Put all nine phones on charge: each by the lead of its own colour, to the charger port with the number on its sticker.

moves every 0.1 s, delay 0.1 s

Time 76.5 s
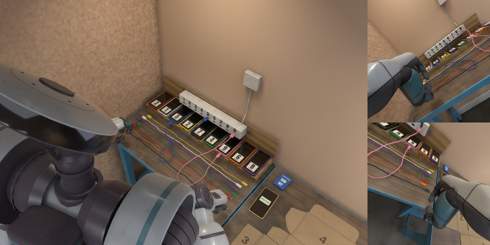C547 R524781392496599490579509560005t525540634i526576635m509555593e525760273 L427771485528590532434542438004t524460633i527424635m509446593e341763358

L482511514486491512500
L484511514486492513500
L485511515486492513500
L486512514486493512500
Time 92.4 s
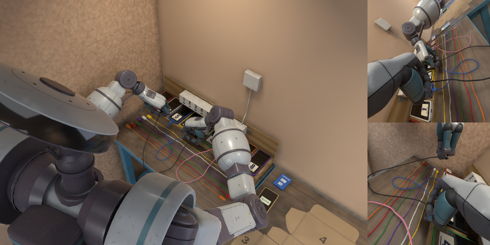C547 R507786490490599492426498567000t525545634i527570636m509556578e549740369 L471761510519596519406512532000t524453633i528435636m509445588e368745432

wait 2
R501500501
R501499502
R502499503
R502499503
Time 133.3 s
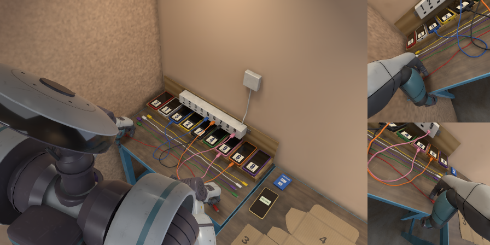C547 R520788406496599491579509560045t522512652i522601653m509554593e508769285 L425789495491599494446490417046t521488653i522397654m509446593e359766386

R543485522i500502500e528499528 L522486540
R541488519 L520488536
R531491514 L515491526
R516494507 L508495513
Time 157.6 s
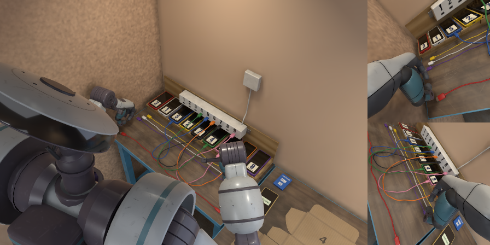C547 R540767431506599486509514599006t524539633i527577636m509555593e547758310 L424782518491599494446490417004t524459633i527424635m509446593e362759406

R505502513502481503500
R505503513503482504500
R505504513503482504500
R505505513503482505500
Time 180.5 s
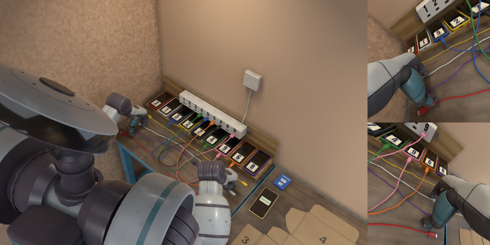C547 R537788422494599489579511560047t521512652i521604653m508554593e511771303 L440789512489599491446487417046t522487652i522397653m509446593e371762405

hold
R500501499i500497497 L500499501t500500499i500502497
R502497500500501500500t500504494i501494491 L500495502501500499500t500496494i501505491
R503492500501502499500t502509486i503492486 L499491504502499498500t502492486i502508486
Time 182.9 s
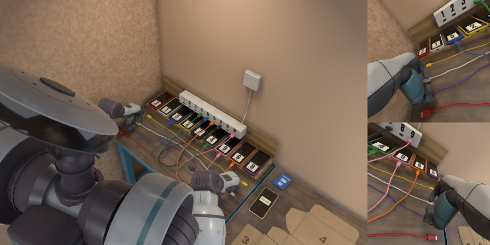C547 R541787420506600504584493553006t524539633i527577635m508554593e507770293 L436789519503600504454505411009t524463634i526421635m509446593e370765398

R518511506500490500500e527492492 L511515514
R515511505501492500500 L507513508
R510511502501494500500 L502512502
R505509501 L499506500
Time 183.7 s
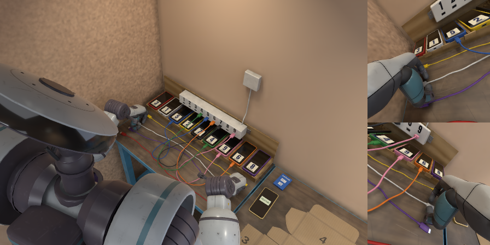C547 R549795423505600504575493566006t524540633i527577635m508554593e518767289 L441796524503600504454505411008t525462633i526421635m509446593e374764401

Rt500500501
Lt499501500i499500500
R501502501
hold
Lt499501501
Li500499500
hold
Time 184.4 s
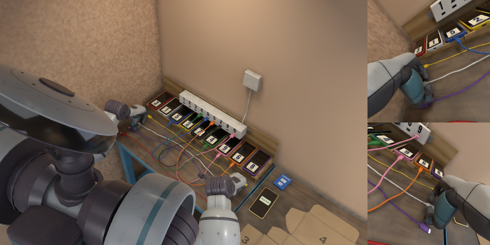C547 R549794423505600504575493566006t524540633i527577635m508554593e518767290 L441796524503600504454505411009t524462633i526420635m509446593e374764401

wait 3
Rt500503501i500497501 Lt499497500i500503500
R500503501t500504500i500496500 Lt500496500i501505500
Rt500504500i500495500 L500502500
Rt500503500i500495500 Lt500497500i500505500
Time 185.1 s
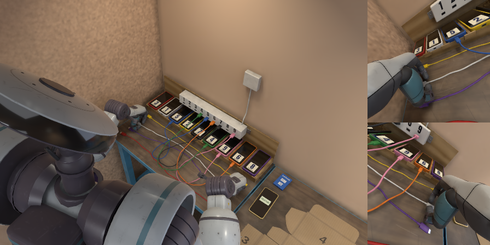C547 R549794423505600504575493566002t524542633i527575635m508554593e518767290 L441796524503600504454505411005t524460633i526423635m509446593e374764401

Rt500503501i500496501 Li500504501
Rt500498500i500501500 Lt500498501i500504501
Rt501501499i501498499m500500498 Lt500497500i500505500
Rt501503498i501496498m500500497 Lt500496500i500505500
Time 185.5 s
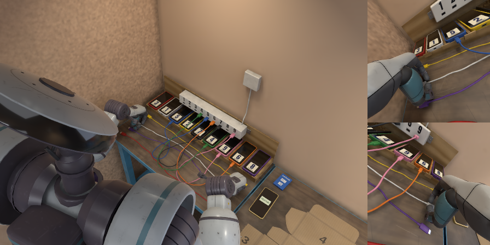C547 R549794423505600504575493566000t524544633i527571635m508554593e518767290 L441796524503600504454505412000t524457633i527428635m509446593e374764401

Lt500496500i500505500
Rm500500498 Lt500496500
Lt500500501i500502500
Lt501497498i501503498m500500498
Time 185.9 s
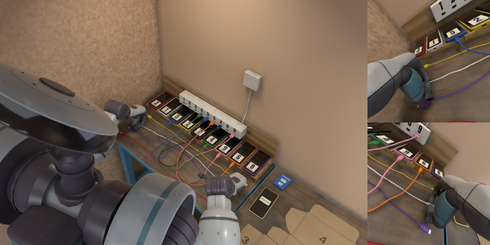C547 R549795423505600504575493566000t524544632i528571635m508554590e518767290 L441796524504600504454505412000t524454633i528433635m509446593e374764401

Li501504498m500500497
Lm500500497
Li500503499m500500497
hold
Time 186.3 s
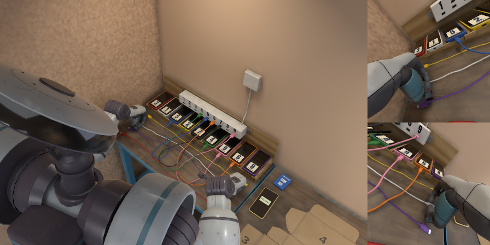C547 R549795423505600504575493566000t524544632i527571635m508554589e518767290 L441796524503600504454505412000t524453633i528434635m509446590e374764401

hold
hold
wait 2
R499500500 L500499499
R499496500 L500495499
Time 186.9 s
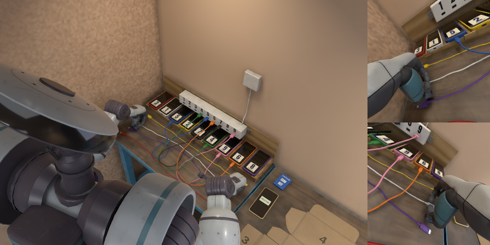C547 R549795423505600504575493566000t524544632i527571635m508554589e518767290 L441796524503600504454505412000t524453633i528434635m509446589e374764401

R494491496 L496490495501501500500
R487488488501501499500 L488488487502501499500
R478489478502503498500 L479489475502501498500
R470490469503504497500t501505499i501495498m500500498e475498468 L472489467502501497500
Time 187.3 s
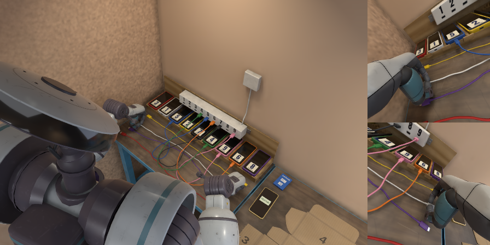C547 R547791421506600505575492566000t524544632i528570635m508554589e517767288 L439793522504600505453507412000t524453633i528434635m509446589e371764399

R466490465503505497500e471496463 L468489464503501497500
R465491464503505497500t501506498i501494498e468493462 L468491462503501497500
R465491466503505497500e466491463 L468490463503501497500
R466492466503505497500t501508497i501493497m500500499e466489463 L468491464503501497500
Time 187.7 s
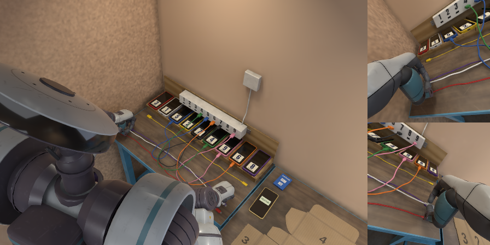C547 R533787408510599510579486560000t524544633i528570635m509554588e505765273 L426788507508599510452513413000t524453633i528434635m509446589e358766383

R469493469502504497500i501492496 L472493467502501497500
R475495475502503498500 L478494473501500498500
R485496485501502498500t501509496i501491495m500500499 L486495484501500498500
R494500494 L494499494
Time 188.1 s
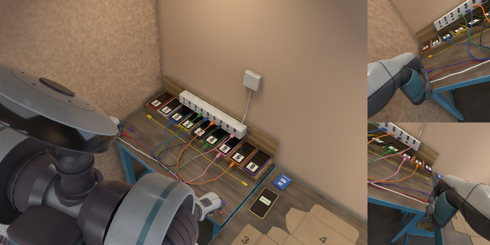C547 R521783395514598514582480554000t524544633i527570636m509554587e492760259 L414784494512598514452519414000t524453633i528434635m509446589e346764366

Rt501510495i502490494m500500499
hold
Rt501511494i502489493m500500499
hold
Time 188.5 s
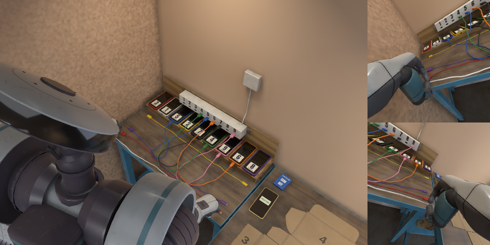C547 R519783394515598514582480554000t524544633i527570636m509554586e490760257 L413784492513598514452519414000t524453633i528434635m509446589e344764364

Rt502512494i503488493m500500499
R500500500
R500500500t502513493i503487492m500500499 L500501500
hold
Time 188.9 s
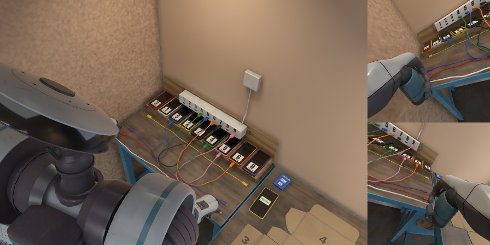C547 R519783393515598514582480554000t525544633i529570636m509554585e490760257 L413784492513598514452519414000t524453633i528434635m509446589e344764364

Rt501514493i500486492m500500499
L500501499
Rt503514493i501485491m500501499
Rt503515492i503485490m500501499
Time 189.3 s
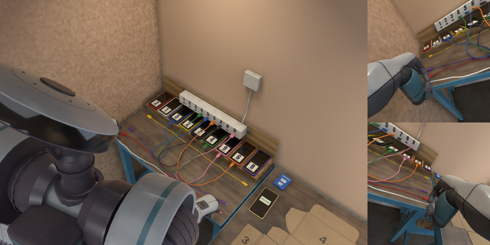C547 R519783393515598514582480554000t524545633i527570636m509554584e490760257 L413784492513598514452519414000t524453633i528434635m509446589e344764364

hold
Rt504516491i504484489m500500499
L499500499
R499500497t504517491i504483488m500500499 L498500497 B502500500
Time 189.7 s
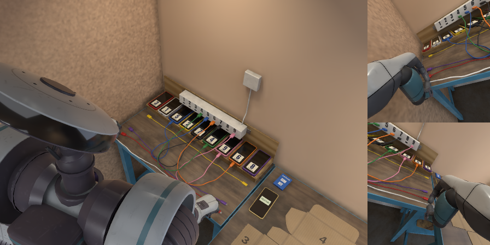C547 R519783393515598514582480554000t524545633i527570636m509555582e490760257 L413784492513598514452519414000t524453633i528434635m509446589e344764364

R497500494 L497500494e500500494 B506500500
R496500492t503518490i504482487m500500499 L497501492e500500491 B509500500
R497501492 L497501492 B510501500
R498501493t503519490i504481487m500500499 L497501494 B509501500
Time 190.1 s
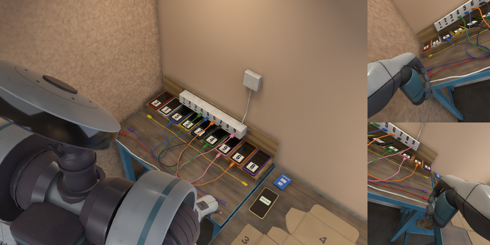C547 R519783393515598514582480554000t524545633i527570636m509555581e490758256 L413784491513598514453519414000t524453633i528434635m509446589e344764363

R498500495t504519489i504480486m500500499 L498500496 B506500500
L499500497
Rt504520488m500500499 L500499498
Rt504521488i505479485
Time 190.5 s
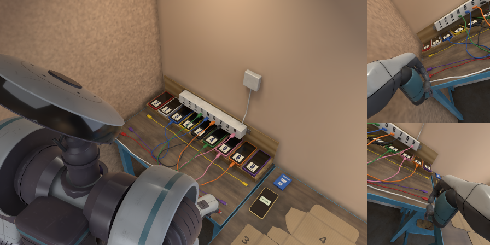C547 R519783393515598513582480554000t524545633i527570636m509555580e490757257 L413784492513598514453519414000t524453633i528434635m509446589e345763364

R499500500
Rt504522487i505478484m500501499
hold
hold
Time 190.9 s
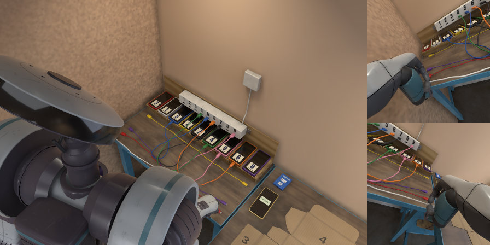C547 R519783393515598514582480554000t524545633i527570636m509556579e490757256 L413784492513598514453519414000t524453633i528434635m509446589e344763364

hold
R499495512501495498500 L504495505502502499500
R497489526502490497500 L509490510503503498500
R496485537503486495500 L514486516505505497500
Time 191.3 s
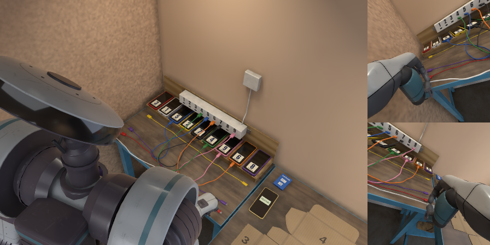C547 R519782396517597515579478558000t524545633i527570636m509556579e491757257 L414782493514598516451521415000t524453633i528434635m509446589e344763364

R496483543503483494500e535512528 L517486518505506496500
R495482546504482494500e541511532 L514486516505505496500
R495482546504481495500 L510489511504504497500
R493482546503481495500 L505494505
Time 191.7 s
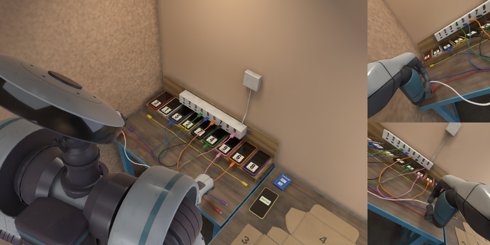C547 R517775415521595524560469573000t524545633i527570636m509556579e504763270 L420777500520596521446529421000t524453633i528434635m509446589e344763372

R491483547503481495500 L502498502
R487487548502480497500
R483490548500480498500 L500500500
R478493549498480499500e533501554
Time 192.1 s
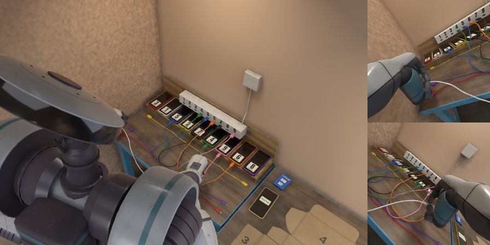C547 R512768435520593531535464586000t524545633i527570636m509556579e519766287 L421776501521595522446530422000t524453633i528434635m509446589e344763373

R474496549496480500500e530499558
R472499548495481500500e525497560
R470500547495481500500
R470500547494480501500
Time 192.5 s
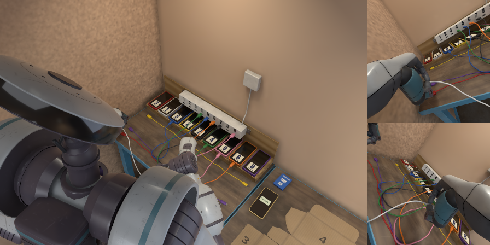C547 R501767455514595529510469595000t524545633i527570636m509556579e531766311 L421776501521595522446530422000t524453633i528434635m509446589e344763373

R470499548494480501500
R470499548494481501500
R469500548494481501500 L500501500500500499500
R469499548494481501500
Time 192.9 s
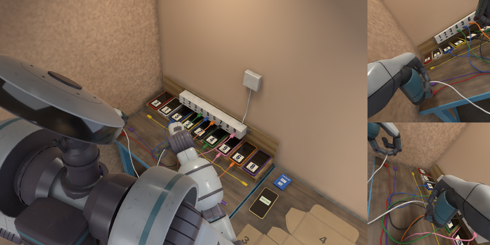C547 R488767475508597523483478596000t524545633i527570636m509556579e536762338 L421776501521595522446530422000t524453633i528434635m509446589e344763373

R469499548495481501500
R469500548495480501500
R469500548494480501500
R469499548494481501500
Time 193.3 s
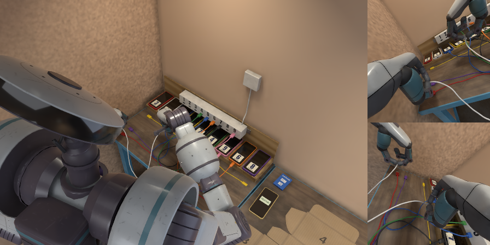C547 R475768495503599516456487589000t524545633i527570636m509556579e536754364 L421776501522595522446531422000t524453633i528434635m509446589e344763373

R468500548494481501500
R468502547494481501500
R471505546494482502500
R481516541494486503500
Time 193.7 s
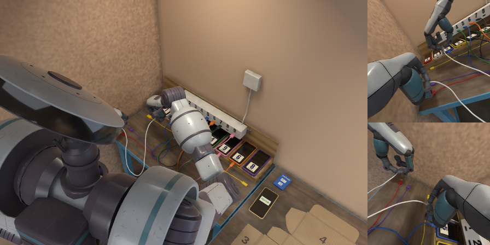C547 R463768514500600506434496575000t524545634i527570636m509556579e529740390 L421776501522595522446531422000t524453633i528434635m509446589e344763373

R493528534493491505500
R503536525493495507500e483479525
R509536518494498507500e494478520
R512527513e501481514
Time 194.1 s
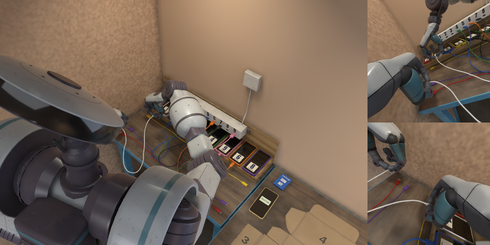C547 R461780527493600495425499566000t524545634i527570636m509556579e518729407 L421776501522595522446531422000t524453633i528434635m509446589e344763373

R510515510499501502500e503485510 L500499500
R506506505e503492505
hold
hold
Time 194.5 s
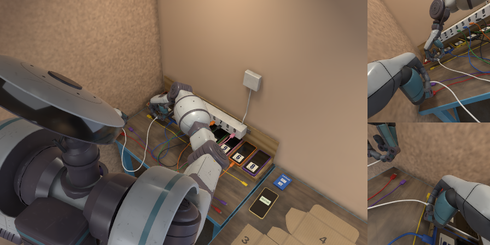C547 R464786531491599493426498567000t524545634i527570636m509556579e519722412 L421776501522595522446531422000t524453633i528434635m509446589e344763373

hold
hold
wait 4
L500499500
hold
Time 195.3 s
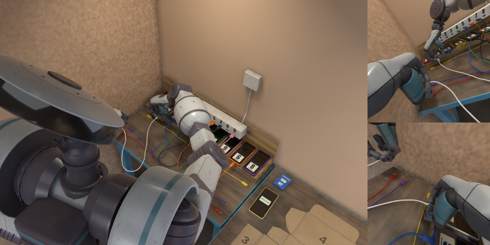C547 R464786531491599493426498567000t524545634i527570636m509556579e519722411 L421776501522595522446531422000t524453633i528434635m509446589e344763373

hold
hold
R502500502
R504499503e503493504
R504499503e505491504
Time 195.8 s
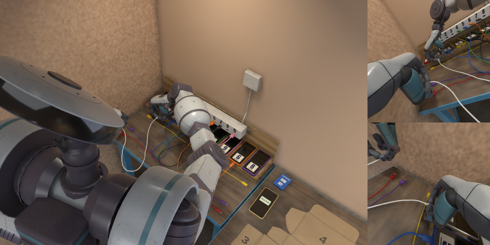C547 R465786531491599493426498567000t524545634i527570636m509556579e519722412 L421775501522595522446531422000t524453633i528434635m509446589e344763373

R503499502e505493503
R502500501e503497502
R502499501e502498501
R501499502e501497502
